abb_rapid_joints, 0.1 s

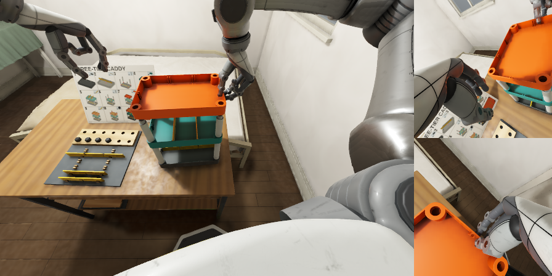R joints 95 70 -75 110 -78 100 -24, 504 -199 335, 6 44 -90, -7 -89 -44, 0, tips 17 40 133, 25 57 134, 2 55 134, -11 39 68. L joints 118 75 -98 116 113 -46 10, 604 160 422, 0 -1 -100, -62 79 -1, 34, tips 14 -25 134, 26 -76 135, 7 -76 135, -11 -43 71. Torso joints 694. Base. Head -17 52. Camera 128 -23 626, 59 -18 -79, -30 -95 0
T_ROB_R: MoveAbsJ [94.6,69.6,-75.1,110.3,-77.9,100.4,-24.2], vmax, fine, tool0;
T_ROB_R: g_MoveTo 0.0;
T_ROB_R: Set_thumb [16.8,39.6,133.3];
T_ROB_R: Set_index [25.0,56.6,134.2];
T_ROB_R: Set_middle [2.4,54.7,134.0];
T_ROB_R: Set_ring [-11.3,39.2,67.8];
T_ROB_L: MoveAbsJ [118.1,75.0,-97.5,116.3,113.3,-46.1,9.8], vmax, fine, tool0;
T_ROB_L: g_MoveTo 34.4;
T_ROB_L: Set_thumb [14.4,-25.2,134.2];
T_ROB_L: Set_index [25.8,-75.6,135.4];
T_ROB_L: Set_middle [6.7,-75.9,135.2];
T_ROB_L: Set_ring [-10.8,-43.0,71.4];
Set_torso [694.3];
Set_base [0.0,0.0,0.0];
Set_head [-17.3,51.6];

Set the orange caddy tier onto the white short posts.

T_ROB_R: MoveAbsJ [93.5,70.3,-75.3,111.6,-79.2,98.2,-24.4], vmax, fine, tool0;
T_ROB_R: Set_thumb [17.8,68.3,120.4];
T_ROB_R: Set_index [22.5,45.2,130.1];
T_ROB_R: Set_middle [5.3,42.1,126.6];
T_ROB_R: Set_ring [-11.3,39.1,67.8];
T_ROB_L: g_MoveTo 34.7;
T_ROB_L: Set_thumb [14.6,-25.3,134.2];
T_ROB_L: Set_index [25.9,-76.1,135.4];
T_ROB_L: Set_middle [6.7,-76.5,135.2];
T_ROB_L: Set_ring [-10.8,-43.1,71.4];
Set_base [0.1,0.0,0.0];
